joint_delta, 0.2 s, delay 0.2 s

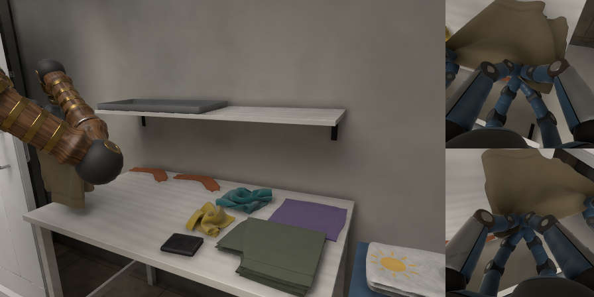R joints 43 47 -78 131 46 -99 24, 584 -13 309, 33 34 -88, 62 62 47, 8, tips 0 -13 177, 9 -1 180, 0 15 178, -10 6 172. L joints -65 67 92 134 -43 -113 -103, 584 146 308, 33 -33 -88, -63 62 -47, 2, tips 0 14 175, 13 5 178, -2 -7 177, -13 -3 174. Torso joints 458. Base. Camera -103 -1020 545, 85 46 -25, 47 -88 -3

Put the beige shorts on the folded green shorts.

R515488478496481513490492t500528480i455502459m501458465r529494477 L495491521495521516501498t500476483i457495464m502541463r533503473 T517 B500500500
